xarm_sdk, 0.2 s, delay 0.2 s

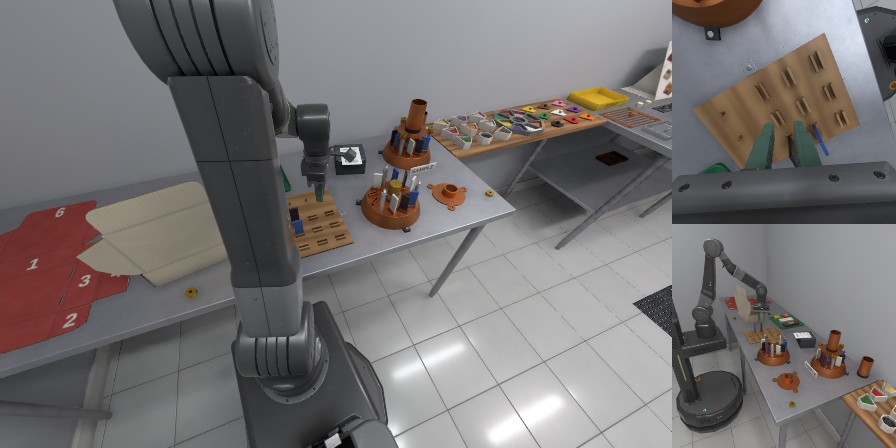R 412 -229 135, -1 0 -100, -87 49 0, 22. Base. Head -26 49. Camera -99 -35 636, 58 -28 -76, -43 -90 0
arm.set_servo_cartesian([412.1, -228.5, 135.4, 179.8, -0.4, -119.5])
arm.set_gripper_position(171)
base.move(0.0, 0.0, 0.0)
head.move(-25.8, 49.5)

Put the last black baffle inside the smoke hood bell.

arm.set_servo_cartesian([442.7, -156.9, 118.0, 180.0, 0.1, -99.0])
